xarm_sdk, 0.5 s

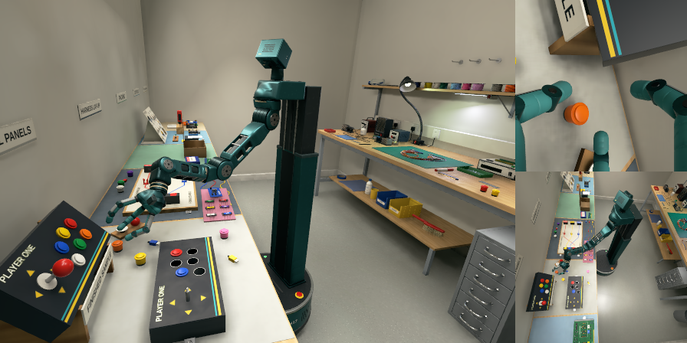R 754 265 88, 83 20 -52, 46 -79 42, 71, tips 0 -43 152, 38 22 153, -38 22 152. Base. Camera 743 1122 553, -46 -82 -33, -88 48 4
arm.set_servo_cartesian([753.7, 265.2, 88.3, 141.3, -47.9, 60.8])
arm.set_gripper_position(406)
arm.move_thumb(0.0, -43.4, 152.1)
arm.move_index(37.8, 21.8, 152.8)
arm.move_middle(-38.0, 21.9, 152.2)
base.move(0.0, 0.0, 0.0)

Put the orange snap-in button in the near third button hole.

arm.set_servo_cartesian([756.6, 259.0, 75.5, 140.9, -48.1, 60.4])
arm.set_gripper_position(408)
arm.move_thumb(0.0, -43.8, 152.3)
arm.move_index(37.9, 21.9, 152.8)
arm.move_middle(-38.1, 21.9, 152.2)
